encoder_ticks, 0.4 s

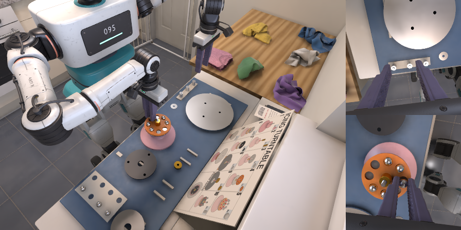R joints 89 22 -85 111 -89 95 -4, 368 -40 116, 0 0 -100, -100 -5 0, 17. L joints 131 59 -121 119 -70 86 -123, 380 269 186, 0 0 -100, 6 -100 0, 50. Torso joints 331. Base. Camera 735 -376 746, -38 49 -78, 76 65 4
3056,2299,1082,3315,1032,3126,2006,17,3538,2723,675,3406,1248,3023,648,50,331,0,0,2048

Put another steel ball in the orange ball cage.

3046,2300,1073,3317,1018,3117,2005,32,3538,2723,676,3406,1248,3023,648,50,331,0,0,2048
